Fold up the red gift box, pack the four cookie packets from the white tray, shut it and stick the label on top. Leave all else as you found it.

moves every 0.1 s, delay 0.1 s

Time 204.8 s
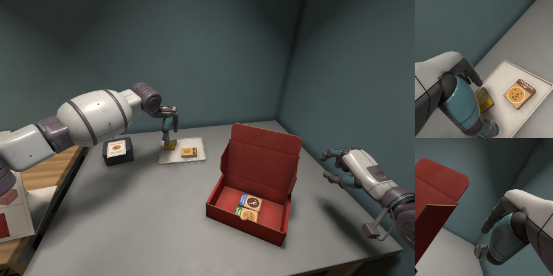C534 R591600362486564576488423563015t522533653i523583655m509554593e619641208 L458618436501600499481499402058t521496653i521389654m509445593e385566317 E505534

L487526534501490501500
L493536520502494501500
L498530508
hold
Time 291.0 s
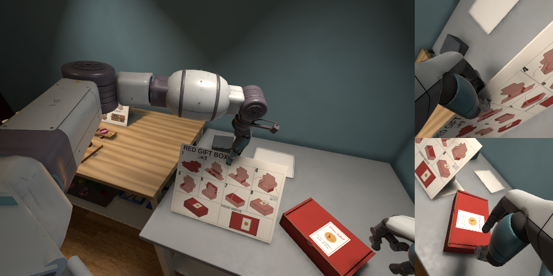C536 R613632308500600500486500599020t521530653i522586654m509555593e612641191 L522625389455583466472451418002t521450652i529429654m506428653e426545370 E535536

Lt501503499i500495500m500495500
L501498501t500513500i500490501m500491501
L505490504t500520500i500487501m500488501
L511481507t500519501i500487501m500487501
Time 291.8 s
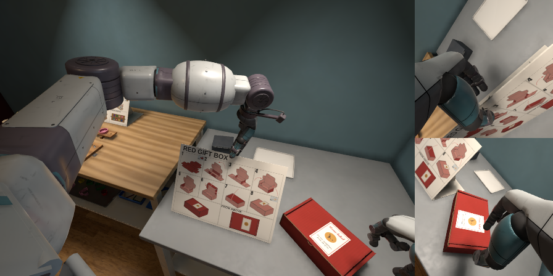C536 R614632308500600500486500599031t521523653i522593654m509555593e612641191 L527617392455583466471451418048t521475653i529407655m506407654e430542371 E535536

L501472499502499498500i500502500m500502500
L490468490505499496500
L477468480507499495500
L470471474507499494500e456489488
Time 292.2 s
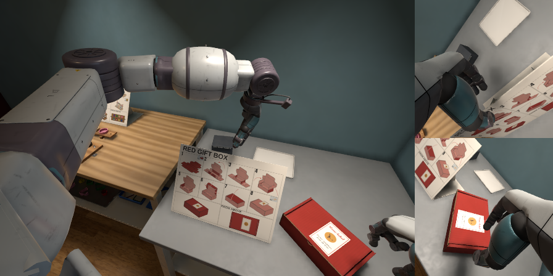C536 R613633308500600500486500599031t521523653i522593654m509555593e611641191 L528605393458585468471454416050t521477653i529407655m506406654e428537370 E535536

L467473471507499493500e451490485
L467473471507499494500
L467474471506499494500
L470475474506498494500
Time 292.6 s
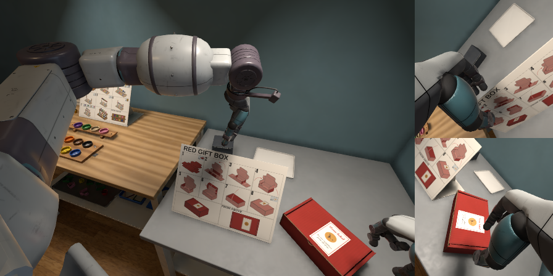C536 R614633308500600500486500599031t521523653i522593654m509555593e612641191 L516594382466592478468467411049t521477653i529407655m506407654e410534365 E535536

L480485483
L492494493
L501501499499500501500
hold
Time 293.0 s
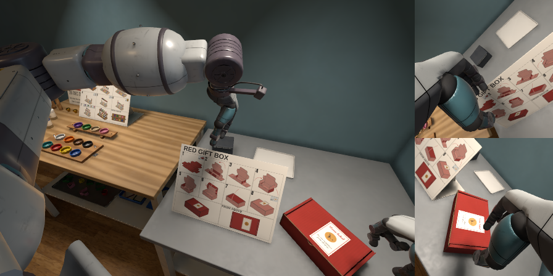C536 R614632309500600500486500599031t521523653i522593654m509555593e612641192 L508587375472595483468474409050t521477653i529407655m506407654e399534360 E535536

L501500501
hold
hold
R499499499
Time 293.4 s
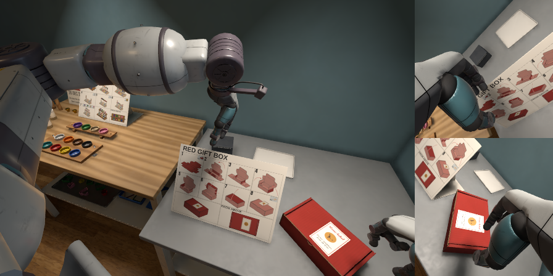C536 R614633308500600500486500599031t521523653i522593654m509555593e612641191 L508587375472594483468474409050t521477653i529407655m506407654e399533359 E535536

hold
L501501500
hold
R500499500
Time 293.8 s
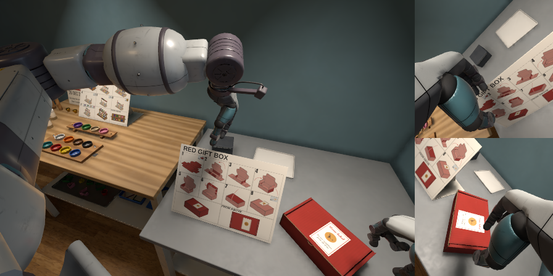C536 R614632308500600500486500599031t521523653i522593654m509555593e612641191 L508587375472594483468474409050t521477653i529407655m506407654e399533360 E535536

hold
hold
hold
hold
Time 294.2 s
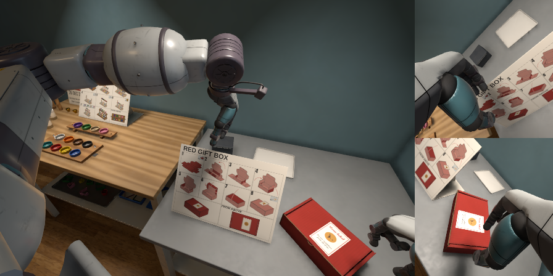C536 R614632308500600500486500599031t521523653i522593654m509555593e612641191 L508587375472594483468474409050t521477653i529407655m506407654e399533360 E535536

hold
hold
hold
hold
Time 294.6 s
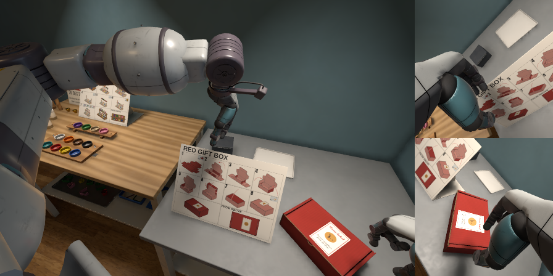C536 R614632308500600500486500599031t521523653i522593654m509555593e612641191 L508587375472594483468474409050t521477653i529407655m506407654e399533360 E535536

hold
hold
hold
hold
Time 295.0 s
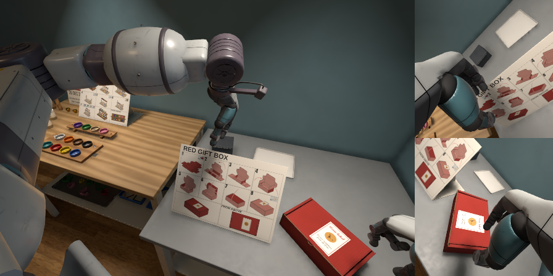C536 R614632308500600500486500599031t521523653i522593654m509555593e612641191 L508587375472594483468474409050t521477653i529407655m506407654e399533360 E535536

done
